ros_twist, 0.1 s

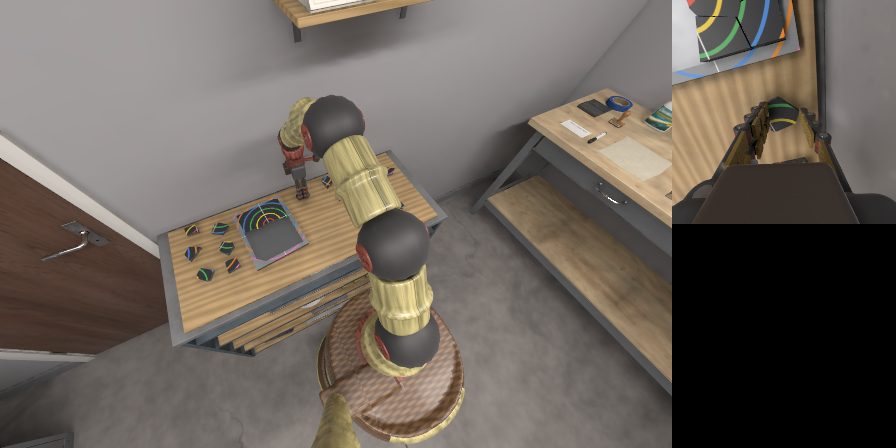R 699 3 43, 0 0 -100, 99 -10 0, 49. Base. Camera 41 162 870, 46 -23 -86, -44 -90 0

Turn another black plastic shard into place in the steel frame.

twist: {linear: {x: -0.003, y: -0.004, z: 0.098}, angular: {x: 0.00, y: 0.00, z: 0.00}}
gripper: {position: 0.043}
cmd_vel: {linear: {x: 0.000, y: 0.000}, angular: {z: 0.00}}
